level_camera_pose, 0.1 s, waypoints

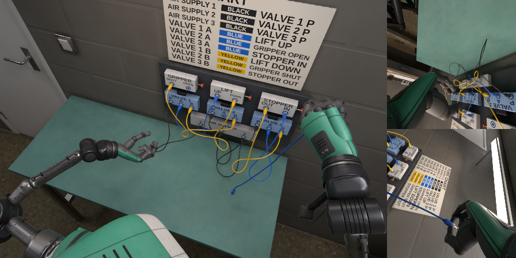R 275 410 349, 63 17 76, -71 -29 65, 1, tips 19 35 106, 19 57 107, 6 45 63, -10 43 56, -22 41 51. L -163 824 562, 73 -4 68, -42 -81 41, 29, tips 15 -25 124, 24 -69 125, 6 -68 125, -10 -40 66, -21 -39 59. Base. Camera 1104, -1 80 59, 100 1 0
R569603337563517576429471565001t500500500i500500500m500500500r500500500l500500500 L459706390573496568458419541029t500500500i500500500m500500500r500500500l500500500 B500500500

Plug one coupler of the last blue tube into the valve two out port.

R568603337563517576429471565000t501509496i501491495l501499502 L459706390573497569458419541029t500499500r500500499
